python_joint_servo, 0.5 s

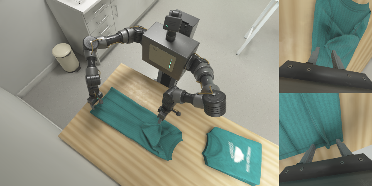R joints 106 25 -120 84 -61 7 -122, 642 -237 813, 21 2 -98, 98 4 21, 69. L joints 123 30 -126 136 -62 -10 101, 455 237 859, 30 3 -95, 95 3 30, 40. Torso joints 600. Base. Camera 812 330 1937, -36 -29 -89, -61 80 -1
right.servo_j([1.843, 0.428, -2.101, 1.460, -1.057, 0.122, -2.133])
right.gripper.move(0.069)
left.servo_j([2.142, 0.526, -2.202, 2.372, -1.084, -0.171, 1.756])
left.gripper.move(0.040)
torso.move(0.600)
base.move(0.000, 0.000, 0.000)

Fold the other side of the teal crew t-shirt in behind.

right.servo_j([1.807, 0.296, -2.164, 1.184, -1.161, 0.401, -2.280])
left.servo_j([2.193, 0.553, -2.192, 2.151, -1.069, 0.134, 1.548])
base.move(0.000, 0.000, 0.001)
